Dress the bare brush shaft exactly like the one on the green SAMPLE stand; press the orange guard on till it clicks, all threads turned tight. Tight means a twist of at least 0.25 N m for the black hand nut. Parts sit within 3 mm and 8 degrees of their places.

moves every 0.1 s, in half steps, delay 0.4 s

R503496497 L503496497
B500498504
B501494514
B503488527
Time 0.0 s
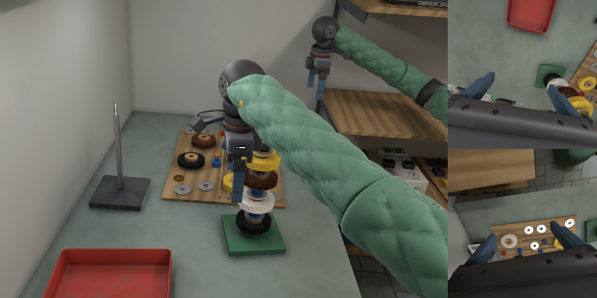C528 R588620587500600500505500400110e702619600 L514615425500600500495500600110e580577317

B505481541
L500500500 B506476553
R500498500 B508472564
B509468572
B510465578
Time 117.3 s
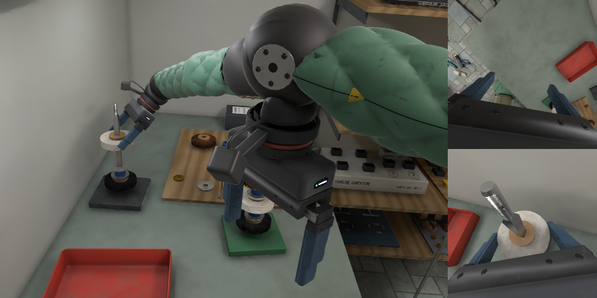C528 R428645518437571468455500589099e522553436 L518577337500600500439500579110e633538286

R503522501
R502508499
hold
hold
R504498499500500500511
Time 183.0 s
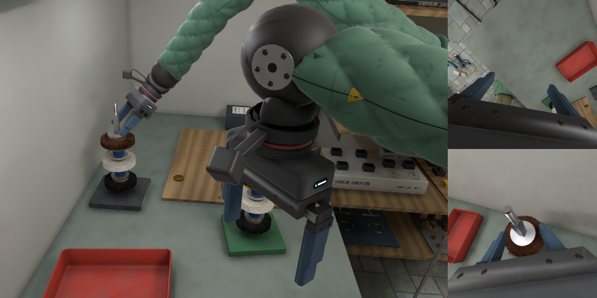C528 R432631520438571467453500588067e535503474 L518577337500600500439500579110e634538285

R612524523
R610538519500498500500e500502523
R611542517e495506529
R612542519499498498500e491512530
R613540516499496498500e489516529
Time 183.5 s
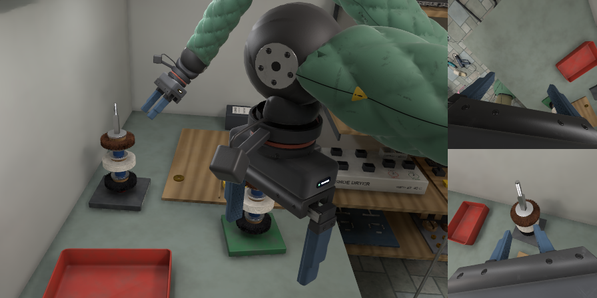C528 R456625528437571467453500588045e543492477 L518577337500600500439500579110e633539286

R611542517e488522532
R610542517500498500500e485524535
R610544517500498500500e484528539
R610542517e483530542
R608542518500498500500e481534544
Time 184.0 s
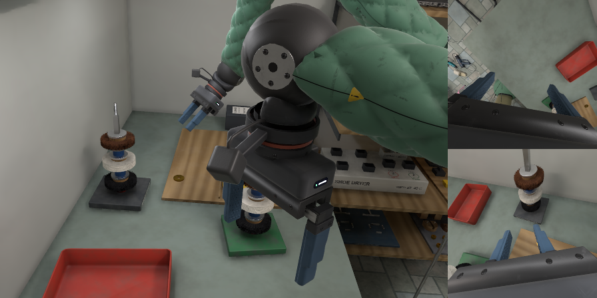C528 R484636533438571465451500587045e543492486 L518577337500600500439500579110e633539286

R610542517500496500500e481538549
R610542517e482542553
R611544515e482548557
R607546516499498498500e483552561
R596548514
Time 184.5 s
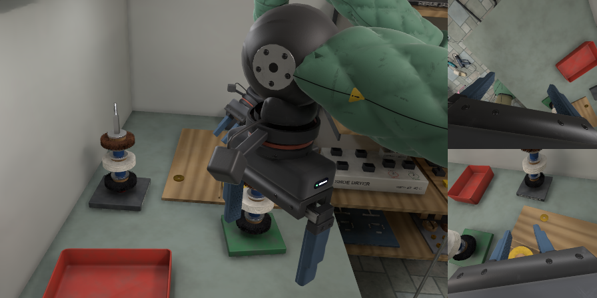C528 R509646537438571465450500587045e541497495 L518577337500600500439500579110e633539286

R579554513500498500500
R563556510
R542554507
R526548502
R515536499
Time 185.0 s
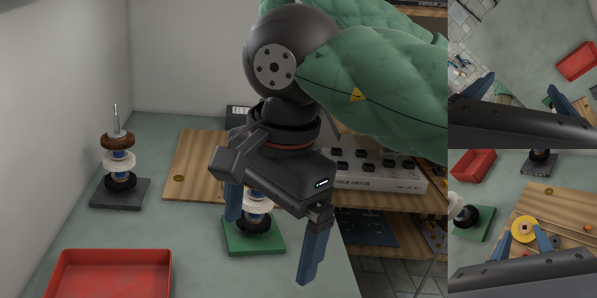C528 R537660541440571463448500586045e537512515 L518577337500600500439500579110e633539286

R508524499
R504512499
R503502501
hold
hold
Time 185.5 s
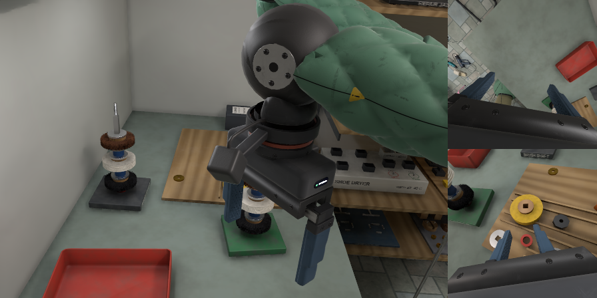C528 R545672543440571463448500585045e536522525 L518577337500600500439500579110e633539286

R503516501
R501536502
R501544502
R502538499
R504532499
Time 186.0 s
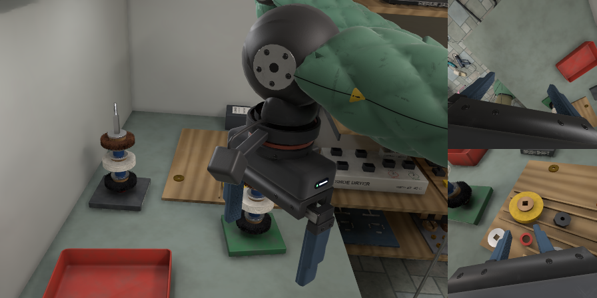C528 R545674543440571463448500585045e536523527 L518577337500600500439500579110e633539286

R504526499
R504518501
R504510499
R502502499
hold
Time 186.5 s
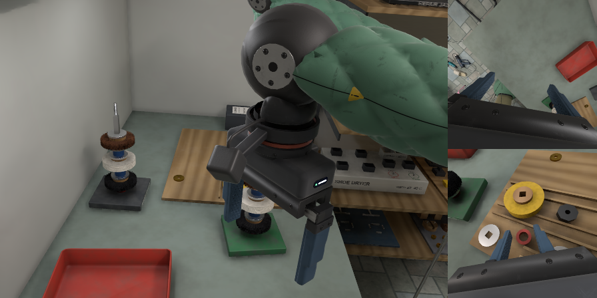C528 R545685543440571463448500585045e536532535 L518577338500600500439500579110e633539286

R503498501
R503498501500500500460
R502498499500500500460
R504496499500500500460
hold
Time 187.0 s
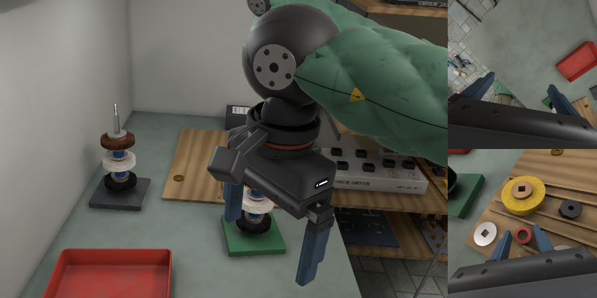C528 R545687543440571463448500585045e536533536 L518577337500600500439500579110e633539286

R503488501
R503476501
R502460499
R501446497
R504444499
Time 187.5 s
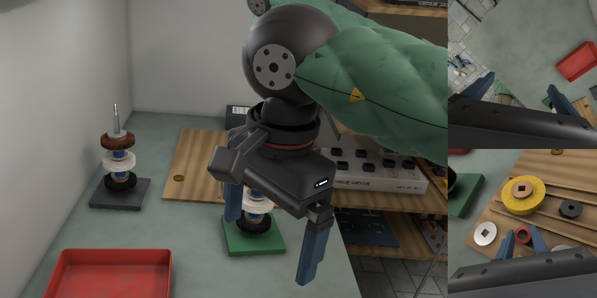C528 R545687543440571463448500585032e536533536 L518577337500600500439500579110e633539286

R504450499
R503464501
hold
hold
hold
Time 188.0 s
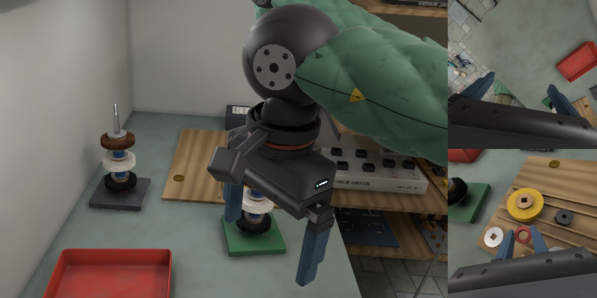C528 R545675543440571463448500585032e535524527 L518577337500600500439500579110e633539286

hold
R501472497500498500500
R497448497
R484424495500496500500
R470416491500496500500
